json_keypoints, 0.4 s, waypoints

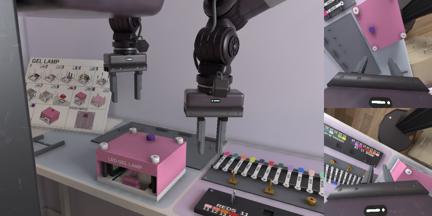R 275 -118 143, 0 1 -100, -65 76 0, 27. L 326 183 197, -1 0 -100, -94 33 1, 60. Base. Camera -205 -376 375, 75 61 -27, 63 -78 1
{"right": {"points": [275.0, -119.0, 262.7, 290.6, -136.2, 142.7, 259.9, -100.6, 142.8]}, "left": {"points": [327.4, 183.5, 316.8, 289.0, 196.6, 197.1, 364.0, 170.2, 196.5]}, "base": [0.0, 0.0, 0.000]}

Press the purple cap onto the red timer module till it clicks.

{"done": true}
